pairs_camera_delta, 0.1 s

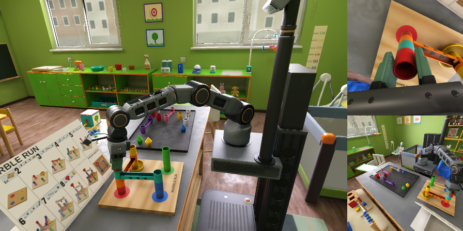R -221 182 757, -12 94 32, -40 -34 85, 32. Base. Camera 624, -4 -92 -40

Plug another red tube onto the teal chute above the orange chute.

position x=+0 y=+0 z=+0 grip=+16 | base forward=+0 left=+0 turn_left=+0.0
